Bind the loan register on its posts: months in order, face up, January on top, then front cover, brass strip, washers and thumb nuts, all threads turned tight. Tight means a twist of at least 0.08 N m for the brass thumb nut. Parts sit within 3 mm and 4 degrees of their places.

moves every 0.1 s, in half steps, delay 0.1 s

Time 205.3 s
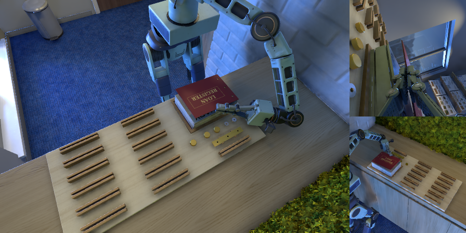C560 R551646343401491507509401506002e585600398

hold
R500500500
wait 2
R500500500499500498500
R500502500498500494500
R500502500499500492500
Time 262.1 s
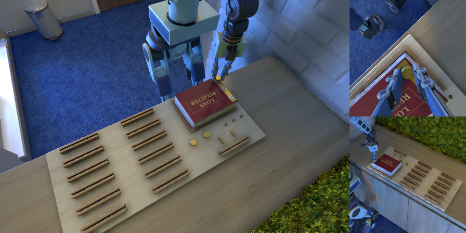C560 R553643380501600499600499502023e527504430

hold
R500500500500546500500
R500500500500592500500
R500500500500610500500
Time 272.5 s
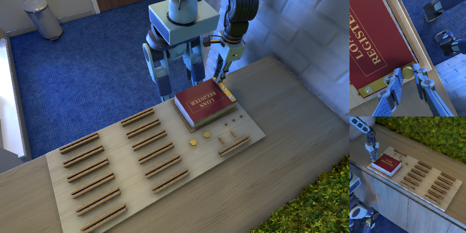C560 R553643380500600499473501596023e545507438

R500500500500608500500
R500500500498608501500
R500500500498610501500e545518520
R500500500500608500500
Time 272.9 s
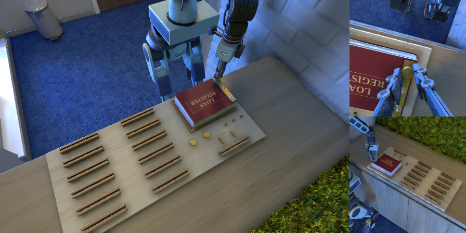C560 R553643380501600499561500579023e552509441

R500500500500608500500
R500502500500604500500
R498502501500578500500
R498500501500550500510e539524514
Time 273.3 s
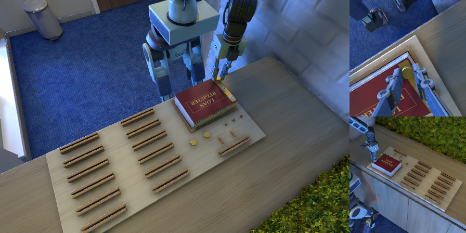C560 R553643380501600499598499521023e563514444

R497500499500524500500
hold
hold
R500500500500492500500
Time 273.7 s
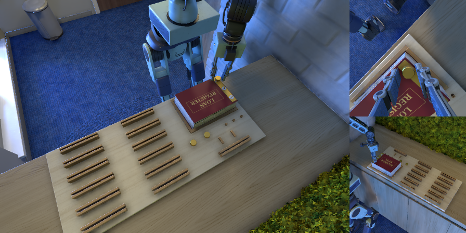C560 R553643380501600499600499498033e568517446

R501500502500454500500
R500500500501414502500
R500500500500396500500
R502500499500392500500
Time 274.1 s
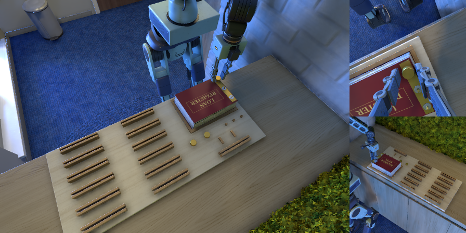C560 R553643380500600499592500540033e563514445

R500500500500390500500
R500500500500390500500
R500500500500392500500
R500498500500392500500
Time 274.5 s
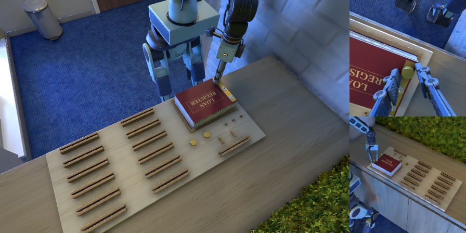C560 R553643380500600499532501595033e553509440

R500498500500392500500
R500500500500392500500
R500500500500394500500
R502500499500392500500
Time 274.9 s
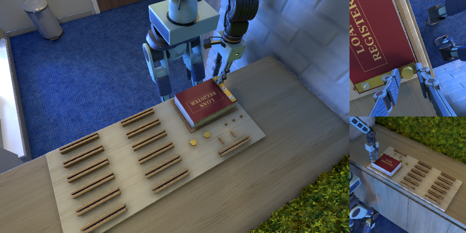C560 R553643380500600499462501592033e545507438

R500500500500392500500
R500500500500392500500
R501500502502390499500
R500500500500394500500
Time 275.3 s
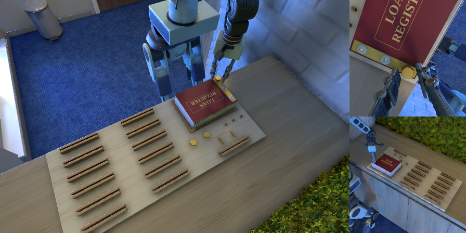C560 R553643380500600499406501534033e539505435

R500500500500390500500
R500500500500390500500
R500500500500390500500
R500500500500390500500e494500496
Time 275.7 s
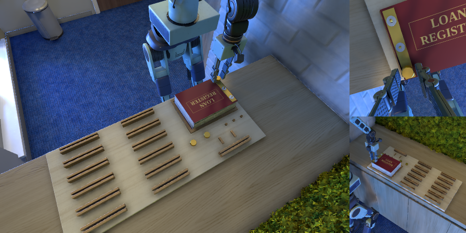C560 R553643380501600499416500446033e535505433

R500500500501392502500
R500500500499394503500
R500500500500390500500
R500500500500392500500
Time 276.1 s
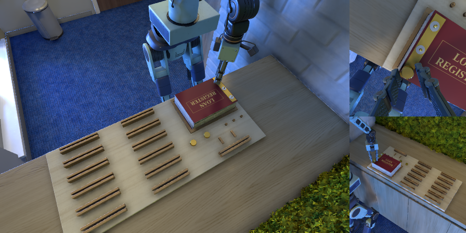C560 R553643380500600499483499401033e534505432

R500500500500392500500
R500500500500390500500
R500500500500390500500
R502500499500392500500
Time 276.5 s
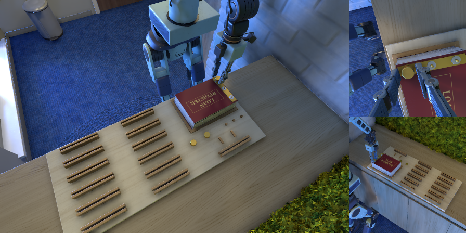C560 R553643380500600499560499420033e531505431

R500500500500390500500
R500500500500398500500
R500500500500424500500
R500500500500450500500
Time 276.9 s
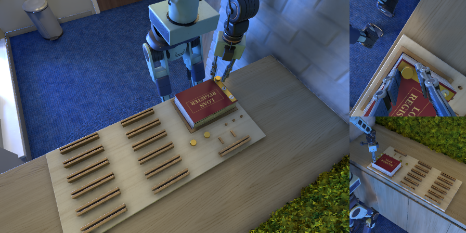C560 R553643380500600499599500486033e528505430

R500500500500476500500
hold
hold
R500500500500500500467
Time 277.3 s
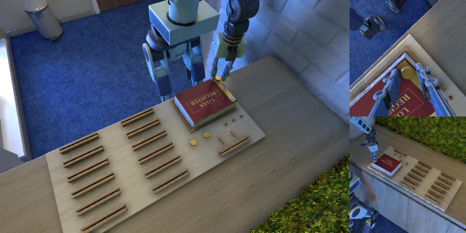C560 R553643380500600499600500502033e527505429

hold
hold
hold
hold
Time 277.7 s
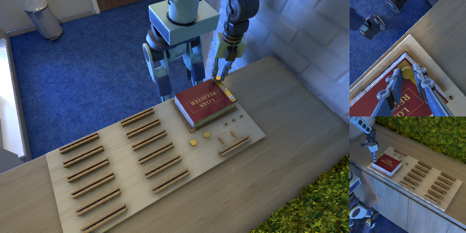C560 R553643380500600499600500502024e527505429

hold
hold
hold
R500500500500546500500
R500500500500592500500
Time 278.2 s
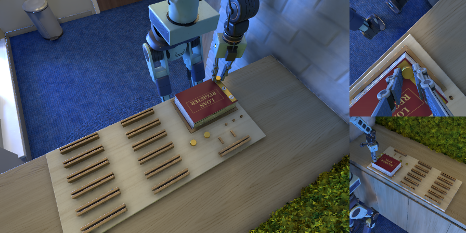C560 R553643380500600499600500502023e527505429

R500500500500608500500
R500500500500608500500
R500500500500610500500e517500510
R500500500500608500500
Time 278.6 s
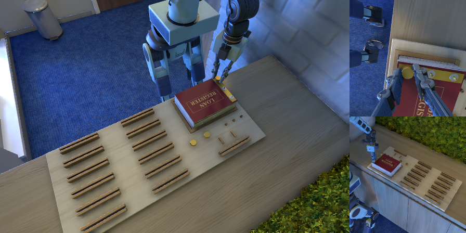C560 R553643380500600499574499433023e529505430

R500500500500610500500
R500500500500608500500
R500500500500608500500
R500500500500608500500
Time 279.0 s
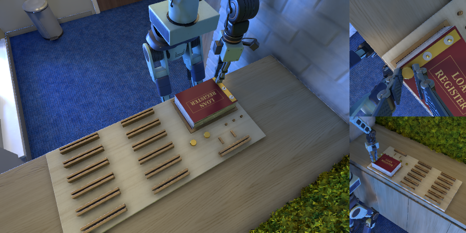C560 R553643380500600499500499400023e533505432

R500500500500612500500
R500500500500608500500
R498500501500610500500
R498500501500608500500
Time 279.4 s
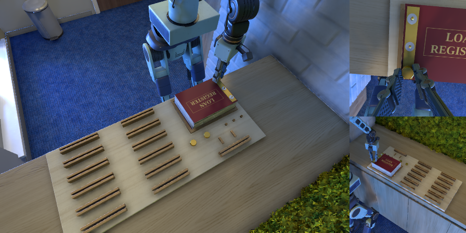C560 R553643380500600499434500425023e535505433

R500500500500610500500
R501500502500610500500e522502510
R501500502500610500500
R501500502500610500500
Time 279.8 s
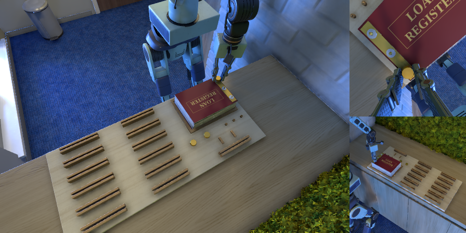C560 R553643380501600499400501508023e539505434

R500500500500610500500
R500500500500610500500
R500500500500610500500
R500500500498608501500
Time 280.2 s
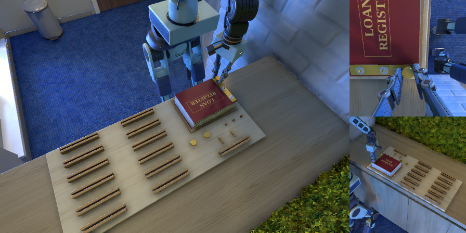C560 R553643380501600500439501579023e543506436

R500500500498608501500e533508516
R500500500500608500500
R500500500500608500500
R498500501500610500500
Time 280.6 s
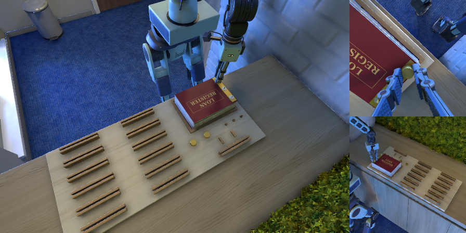C560 R553643380501600499506501600023e550508439

R498500501500608500500
R498500501500606500500
R498500501500592500500e547524519
R498500501500576500500
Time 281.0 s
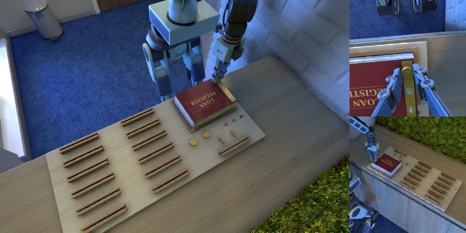C560 R553643380501600499583500555023e558512443

R498500501501560502500
R498500501501552502500
R499500498498540501500
R499500498498528501500
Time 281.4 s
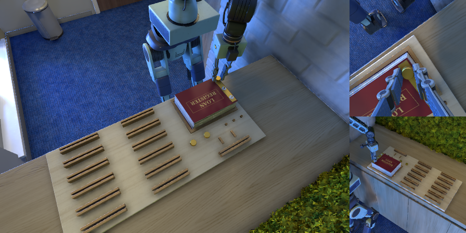C560 R553643381501600499599499516024e566516446

R497500499500516500500
hold
hold
R497500499501502502512
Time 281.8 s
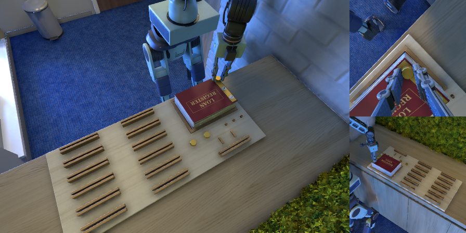C560 R553643380501600499600499499024e568517446

hold
hold
hold
R501492497
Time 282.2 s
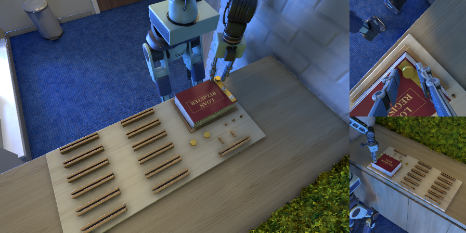C560 R553643380500600499600500498036e568517446

R498476490500498500500e509504511
R491472465499492498500e516512491
R483486431500488500500e512518447
R477498405500486500500e507524414
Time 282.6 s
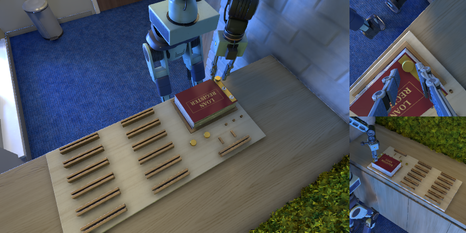C560 R552640378501600499600499499036e570518446

R473500396500484500500
R472500394500482500500
R474500394499484498500
R475510395499486498500
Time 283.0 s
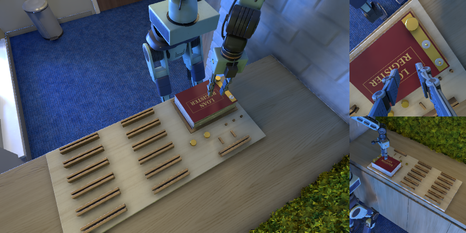C560 R547639358500600500599500510036e571525427

R475524402497488499500
R478542409497490499500
R481558421497494499500
R486560441497496499500
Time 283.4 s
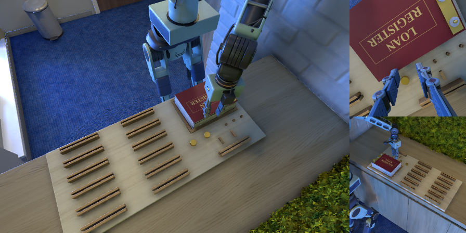C560 R542642336500600500598499521036e568535407

R492544462
R497524477
R499512487
hold
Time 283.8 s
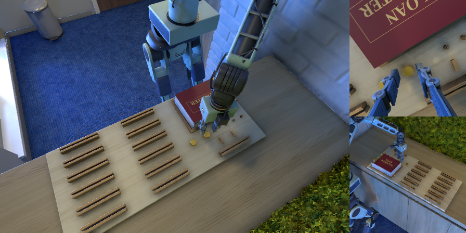C560 R539653324501600500597499523036e566544396

R500502500
R500500500
hold
hold
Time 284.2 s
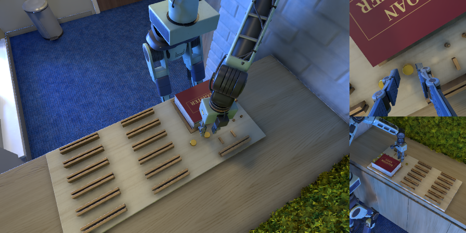C560 R539654323501600499597499523036e566544396

R502512499
R504524498498498501500
R502528499
R500524500
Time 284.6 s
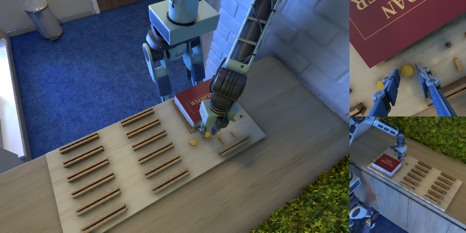C560 R540657323501600499597499524036e566545395

R500514500
hold
hold
R500500500500500500464
hold
